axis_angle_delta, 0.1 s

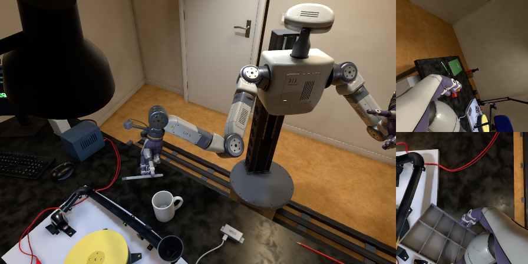R 425 -686 161, 76 0 -65, -59 -41 -69, 85, tips 15 -6 125, 24 94 126, 7 94 126, -10 43 56, -22 42 51. L 487 92 368, 12 -99 4, -93 -10 36, 96, tips 15 12 123, 21 -106 124, 4 -106 125, -13 -107 122, -28 -104 102. Camera 997 -547 810, -78 7 -63, 10 100 -1

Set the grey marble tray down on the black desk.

right position: -2.1 -0.6 -1.3; rotation: -0.07 0.78 0.62 10.4; gripper: 7.1; thumb: 0.0 1.8 0.3; index: -0.1 -0.9 0.1; middle: 0.0 -1.0 0.0; ring: 0.0 -0.1 0.0; little: 0.1 -0.1 0.0
left position: 0.0 0.0 0.0; rotation: -0.05 0.06 1.00 0.1
